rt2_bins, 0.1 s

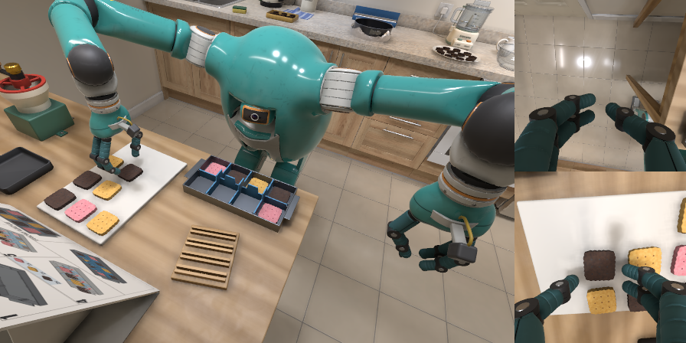R 491 -163 59, 1 -1 -100, 100 7 1, 53, tips 0 -35 146, 12 35 147, -12 35 147. L 435 481 152, -2 11 -99, 11 -99 -11, 12, tips 0 15 145, 12 -14 146, -12 -14 146. Base. Camera 758 337 510, -65 -31 -69, -50 86 8

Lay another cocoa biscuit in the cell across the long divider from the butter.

0 127 128 125 128 128 126 147 128 128 128 128 128 128 128 128 128 128 128 128 128 128 128 231 128 128 128 128 128 128 128 128 128 128 128 128
